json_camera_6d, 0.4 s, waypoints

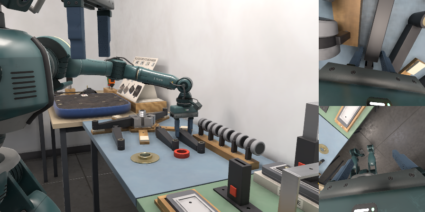R -112 -93 488, -1 98 20, -14 20 -97, 110. L 103 116 1234, -1 98 19, -93 6 -36, 47. Base. Camera 391, 1 -98 -20
{"right": {"position": [-0.112, -0.093, 0.488], "rotation": [0.990, 0.033, -0.134, -0.138, 0.196, -0.971], "gripper": 0.110}, "left": {"position": [0.103, 0.116, 1.234], "rotation": [0.364, 0.183, -0.913, -0.931, 0.056, -0.359], "gripper": 0.047}, "base": [0.000, 0.000, 0.000]}

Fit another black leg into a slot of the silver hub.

{"right": {"position": [-0.113, -0.093, 0.488], "rotation": [0.990, 0.033, -0.134, -0.138, 0.197, -0.971], "gripper": 0.110}, "left": {"position": [0.103, 0.129, 1.237], "rotation": [0.363, 0.183, -0.914, -0.932, 0.058, -0.359], "gripper": 0.047}, "base": [0.000, 0.000, 0.000]}
